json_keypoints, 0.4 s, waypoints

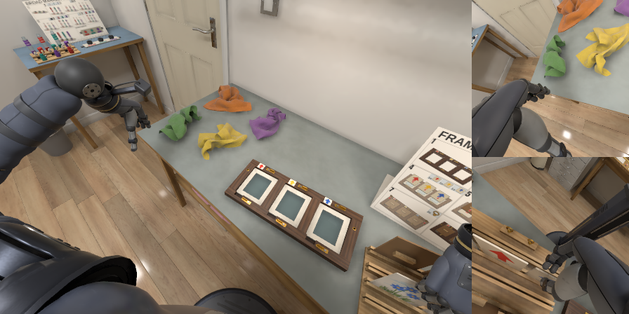R 311 -339 139, 17 -17 -97, -97 17 -20, 13, tips 15 34 124, 24 61 125, 6 63 125, -10 40 66, -21 39 59. L 424 436 227, -14 -6 -99, -90 -40 15, 96, tips 15 12 123, 21 -106 124, 4 -106 125, -13 -107 122, -28 -104 102. Base. Camera 124 27 613, 62 23 -75, 35 -94 0
{"right": {"points": [290.2, -318.5, 255.2, 326.6, -341.5, 142.0, 294.9, -336.1, 135.4], "thumb": [15.2, 34.0, 123.8], "index": [23.5, 61.1, 125.3], "middle": [6.2, 62.5, 125.0], "ring": [-10.3, 40.2, 65.6], "little": [-21.2, 39.2, 58.9]}, "left": {"points": [440.7, 443.0, 345.5, 371.1, 412.8, 236.0, 475.9, 459.1, 218.0], "thumb": [15.1, 12.0, 123.1], "index": [21.1, -105.7, 124.2], "middle": [4.0, -106.2, 125.3], "ring": [-12.5, -106.9, 121.5], "little": [-28.1, -104.4, 102.2]}, "base": [0.0, 0.0, 0.000]}

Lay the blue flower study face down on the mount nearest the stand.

{"right": {"points": [289.4, -318.5, 252.8, 320.9, -340.6, 138.6, 299.3, -336.8, 134.1], "thumb": [15.3, 37.8, 124.5], "index": [23.6, 53.0, 125.2], "middle": [6.2, 55.4, 124.9], "ring": [-10.0, 40.2, 66.6], "little": [-21.0, 39.2, 59.9]}, "left": {"points": [440.3, 443.3, 345.3, 370.7, 413.0, 235.7, 475.6, 459.3, 217.8]}, "base": [0.2, 0.0, 0.000]}
